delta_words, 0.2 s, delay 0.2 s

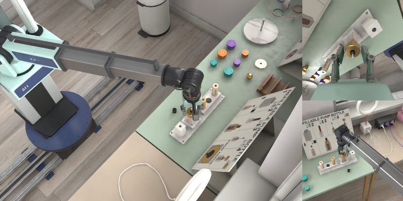R 58 1236 670, 0 100 0, -99 0 -13, 49. Base. Camera 2127, -8 86 51, 100 9 0

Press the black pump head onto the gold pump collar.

R left 1 up 15 away 1 ccw 7 open 1
